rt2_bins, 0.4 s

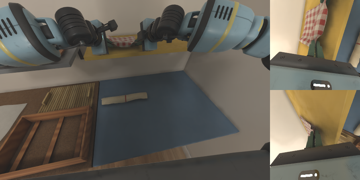R 674 -69 363, 75 40 -53, -55 -6 -83, 4. L 660 66 365, 80 -29 -52, -56 -6 -83, 4. Base. Head -6 47. Camera 175 -8 549, 68 -7 -73, -10 -100 0

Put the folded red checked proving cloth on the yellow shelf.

0 126 128 127 127 131 128 255 126 127 127 128 129 128 241 128 128 128 128 128
